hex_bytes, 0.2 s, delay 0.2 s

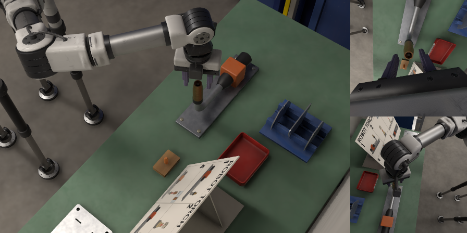R 22 1063 707, 0 100 0, 99 0 -17, 49. Camera 1265, -3 87 49, 100 3 0

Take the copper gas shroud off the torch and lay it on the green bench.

8058048BC8008008008DF
